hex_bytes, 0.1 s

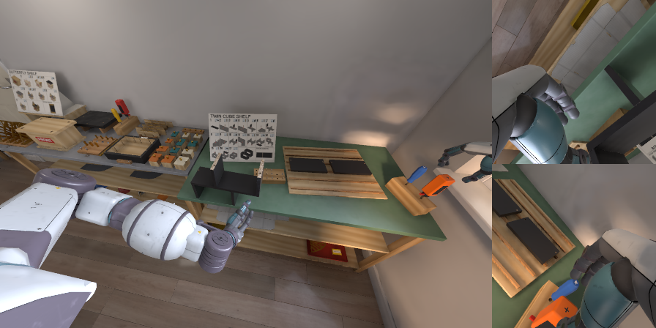R 836 479 444, 5 100 6, -26 -5 97, 64, tips 21 16 153, 30 101 155, 6 100 155. L 6 624 358, 50 1 87, 0 -100 1, 51, tips 21 -22 153, 30 -93 155, 6 -93 155. Base. Camera 755, 0 71 71, 100 0 0

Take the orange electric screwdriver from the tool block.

7C580B82583783B85675B80080080080080080080080080080080080080080080093F800800800800800800800800800800800800
